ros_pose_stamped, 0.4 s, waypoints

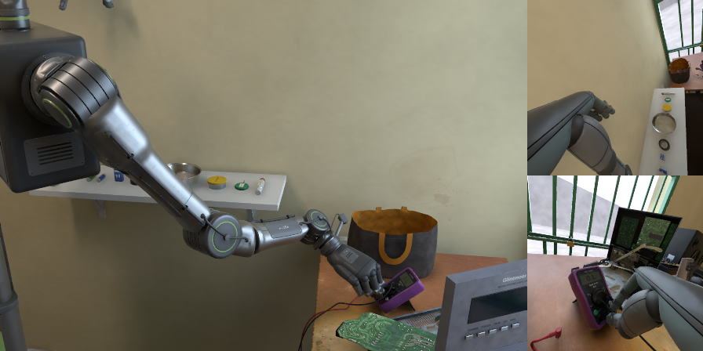R 740 -446 53, 37 -22 -90, 0 -97 24, 0, tips 17 46 147, 19 65 149, 7 53 75, -12 52 67, -26 50 61. L 337 369 761, 0 0 -100, -100 0 0, 114, tips 18 13 147, 25 -124 148, 5 -124 149, -15 -125 145, -33 -123 122. Camera -229 -1247 889, 55 74 -38, 80 -60 0
right_pose: {position: {x: 0.7403, y: -0.4462, z: 0.0534}, orientation: {x: 0.975, y: 0.024, z: 0.185, w: 0.118}}
right_gripper: {position: 0.0000}
right_thumb: {thumb_x: 0.0172, thumb_y: 0.0461, thumb_z: 0.1469}
right_index: {index_x: 0.0193, index_y: 0.0653, index_z: 0.1492}
right_middle: {middle_x: 0.0075, middle_y: 0.0534, middle_z: 0.0748}
right_ring: {ring_x: -0.0120, ring_y: 0.0515, ring_z: 0.0667}
right_little: {little_x: -0.0261, little_y: 0.0501, little_z: 0.0607}
left_pose: {position: {x: 0.3368, y: 0.3687, z: 0.7607}, orientation: {x: 0.707, y: -0.707, z: 0.000, w: 0.001}}
left_gripper: {position: 0.1142}
left_thumb: {thumb_x: 0.0179, thumb_y: 0.0126, thumb_z: 0.1470}
left_index: {index_x: 0.0251, index_y: -0.1241, index_z: 0.1484}
left_middle: {middle_x: 0.0048, middle_y: -0.1245, middle_z: 0.1491}
left_ring: {ring_x: -0.0149, ring_y: -0.1253, ring_z: 0.1446}
left_little: {little_x: -0.0334, little_y: -0.1230, little_z: 0.1224}

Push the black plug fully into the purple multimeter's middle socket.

right_pose: {position: {x: 0.7466, y: -0.4459, z: 0.0468}, orientation: {x: 0.978, y: 0.023, z: 0.173, w: 0.118}}
right_thumb: {thumb_x: 0.0237, thumb_y: 0.0809, thumb_z: 0.1300}
right_index: {index_x: 0.0268, index_y: 0.0287, index_z: 0.1286}
right_middle: {middle_x: 0.0074, middle_y: 0.0528, middle_z: 0.0752}
right_ring: {ring_x: -0.0122, ring_y: 0.0518, ring_z: 0.0664}
right_little: {little_x: -0.0255, little_y: 0.0495, little_z: 0.0606}
left_pose: {position: {x: 0.3378, y: 0.3686, z: 0.7607}, orientation: {x: 0.707, y: -0.707, z: 0.000, w: 0.000}}
